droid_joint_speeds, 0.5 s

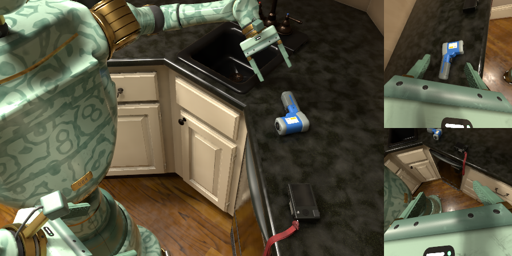R joints 61 36 -29 119 -120 110 -54, 404 -88 316, 6 73 -68, 100 -3 6, 110. L joints -42 44 66 100 -102 78 -112, 289 615 146, 77 -18 -61, -56 -65 -51, 80. Torso joints 410. Camera 673 -179 836, -45 49 -75, 74 67 0

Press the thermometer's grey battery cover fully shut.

done
